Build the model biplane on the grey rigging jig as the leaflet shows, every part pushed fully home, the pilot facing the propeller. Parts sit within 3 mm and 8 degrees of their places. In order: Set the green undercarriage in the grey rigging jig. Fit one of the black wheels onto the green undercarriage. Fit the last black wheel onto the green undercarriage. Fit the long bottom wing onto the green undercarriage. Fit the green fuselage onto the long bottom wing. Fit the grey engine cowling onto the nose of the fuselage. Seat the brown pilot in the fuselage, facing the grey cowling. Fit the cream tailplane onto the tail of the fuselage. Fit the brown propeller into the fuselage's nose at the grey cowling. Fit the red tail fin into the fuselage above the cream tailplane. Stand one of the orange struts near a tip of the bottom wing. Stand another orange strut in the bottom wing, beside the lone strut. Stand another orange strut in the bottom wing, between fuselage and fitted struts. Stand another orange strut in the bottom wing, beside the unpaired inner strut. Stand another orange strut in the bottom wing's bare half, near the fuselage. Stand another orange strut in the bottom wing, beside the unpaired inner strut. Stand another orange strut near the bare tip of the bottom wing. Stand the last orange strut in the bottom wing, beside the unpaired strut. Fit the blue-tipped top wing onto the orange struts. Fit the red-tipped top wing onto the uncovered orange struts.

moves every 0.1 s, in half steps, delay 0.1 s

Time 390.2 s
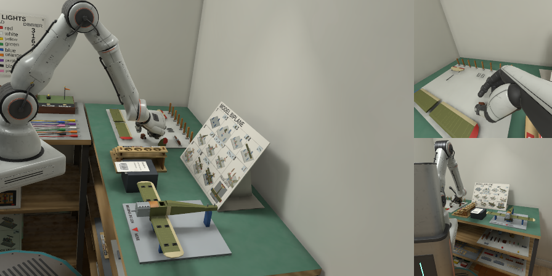C522 R458686700466571561586498551009t521544677i530586678m502562606r486557594l470556585e405558612

R503532497503502500500
R501528499
R499520499
R499508499
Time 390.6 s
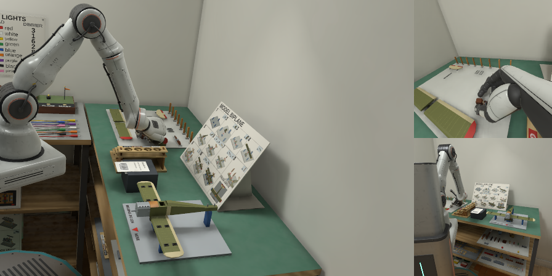C522 R458692700466571562586497550009t521544677i530587678m502562606r486557594l470556585e410561615

hold
R499500499t499501500i499504500
Rt499505500i499501500
Ri499502500
Rt499505500i499502501
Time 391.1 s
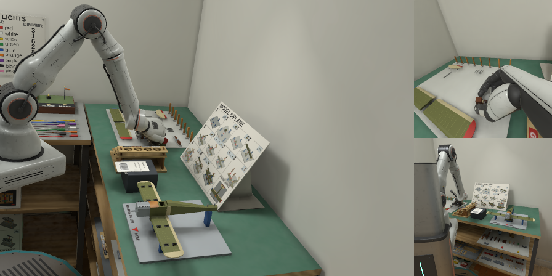C522 R458692700466571562586498550006t522548677i530588678m502562606r486557594l470556585e410561615

Rt499505500m499500500
Rt499505500i500501500
Rt499505500i500499500
Rt499505500
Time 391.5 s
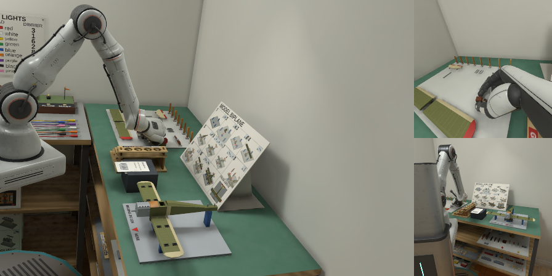C522 R458692700466571562586498550001t523553677i530589678m502562606r486557594l470556585e410561615

Rt499505500i498501500m501500500
Ri496499500m502500500
Rt499505498i496498499m503500499r500500499
Rt499509496i498491497m502500496r500500496l501501497
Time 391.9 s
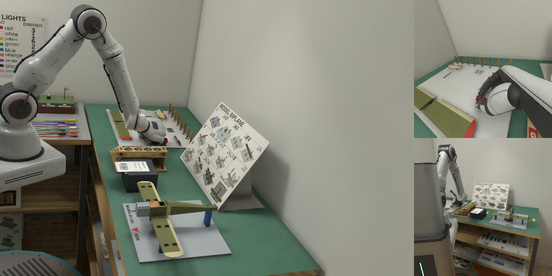C522 R458692700466571562586497550000t523557677i527590679m504562605r486557594l470556585e410561615

Rt500512495i499487495m502499495l501501496
Rt500507497i499492497m502500495r500500496
Rt499505499i498496499m502500495r500500496l501501496
Rt499505498i498496499m501500496r500500496
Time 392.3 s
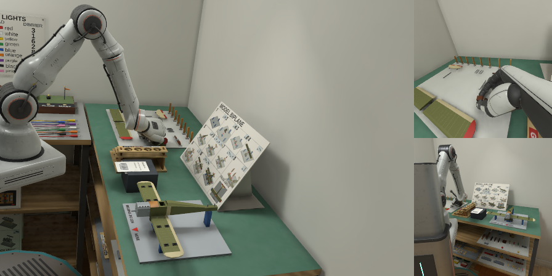C522 R458692700466571562586497550000t522557676i525589677m507562599r486557588l470557580e410561615

Rt499506498i499495498m501500496r500501496l500501497
Rt500508498i500492498m501500496r500501496l500500497
R499488499t500510497i501490497m501500496r500501496l500501497
R499472499t500511496i501488497m500500496r499501496l500501497
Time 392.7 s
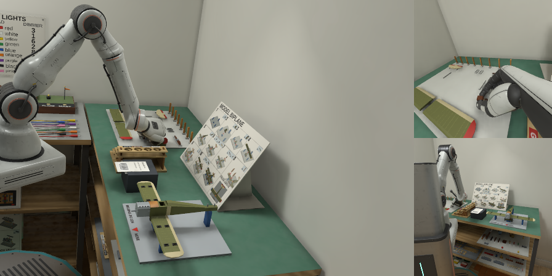C522 R458691700466571562586497550000t520557676i524589677m509562593r486558583l470558575e409561614

R500448500499498501500t500507497i500492498m501501496l500501497
R500432500496492504500t500505498i499495499r499502498l500501498
R503448500492486508500t500508498i499493498m500502498
R506476503486480514500t501510497i501491497r500502499
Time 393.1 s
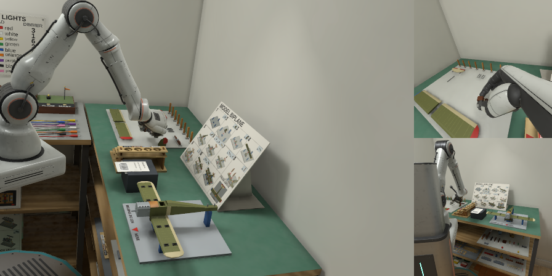C522 R458680700461571558584502554000t519557676i522589677m509563589r485560580l469559573e403556610

R507494504483474517500t501511497i501489497m500501500r500502499
R507500504482472518500t502512496i502488497
R504500504482472518500t502514495i502486496
R504500504480472517500
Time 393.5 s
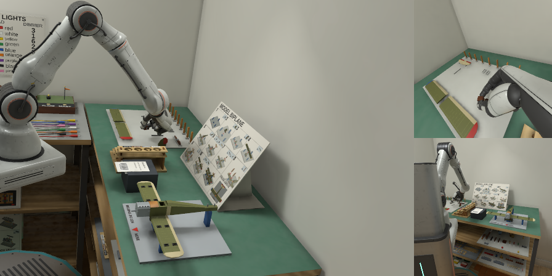C522 R458680701441571539570520568000t518557676i523588677m509564589r486561580l469559572e409560613

R504498504479474516500
R503498506476474516500t501514496
R501498507475474511500
R501500507472476508500
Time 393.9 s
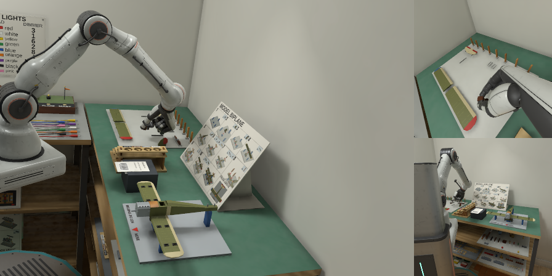C522 R458680701428569514553540575000t517558676i523588677m509564589r486561580l469559572e416568619

R500498508470478504500
R499498507469478503500
R497498508469480500500
R497500508467482496500
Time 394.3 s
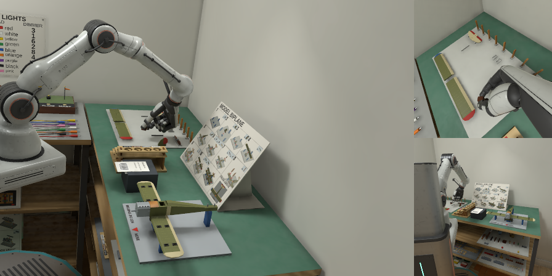C522 R458680701427567487541558570000t517558676i523588677m509564589r486561580l469559572e419576627

R494498508467482493500
R494498508467482490500
R494498508469482486500
R493498507472482483500
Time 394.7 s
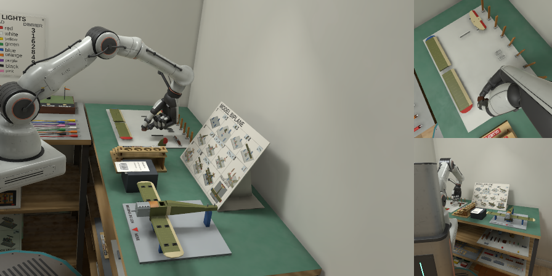C522 R458680701435566462538571559000t517558676i523588677m509564589r486561580l469559572e417582636

R490498507473484479500
R490498507473484476500
R490498504477484475500t502513495
R490498504480486472500
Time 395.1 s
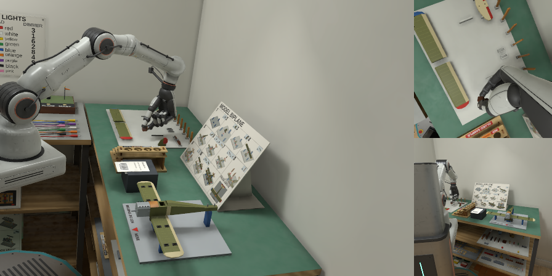C522 R458680701452567443545574549000t517558676i523588677m509564589r486561580l469559572e412583643

R490496504483486469500
R490496504486486466500
R489498503489486466500
R487498501492486466500
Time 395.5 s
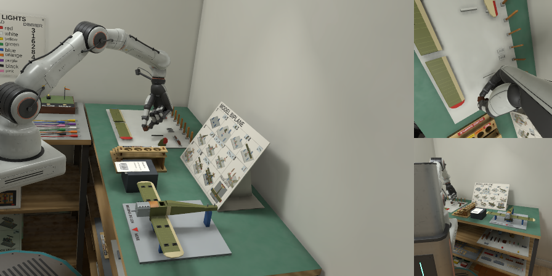C522 R457680702474569433558567546000t517558676i523588677m509564589r486561580l469559572e403578646

R489498500496486465500
R489496500499484465500
R487498499503484466500
R487498499507484467500t501513496
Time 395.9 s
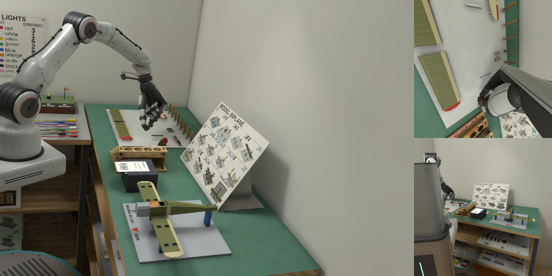C522 R457680702499572430569551552000t517558676i523588677m509564589r486561580l469559572e393570644

R489498497510482467500
R490498496513482467500
R489498494514484469500
R489500494516484470500
